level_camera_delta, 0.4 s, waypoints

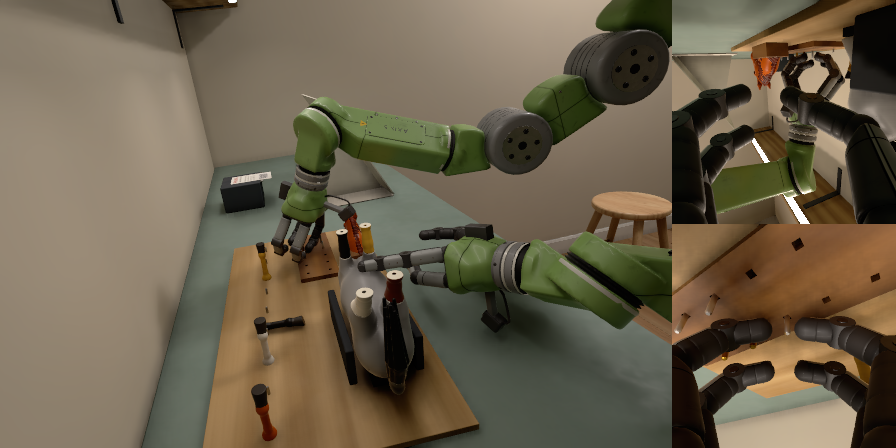R -118 334 682, -33 93 12, -35 0 -94, 14, tips 19 -15 130, 18 15 131, -18 15 131, -18 -16 131. L 84 279 526, -59 21 77, -80 -6 -60, 21, tips 18 4 145, 18 -33 147, -18 -33 146, -18 109 122. Base. Camera 359, -5 38 92, 99 12 0

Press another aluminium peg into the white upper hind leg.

R498500498500500500490t500506500i500495500m500495500r500505500 L503514500505500492501t500500500i500500500m500500500r500498502 B500500500
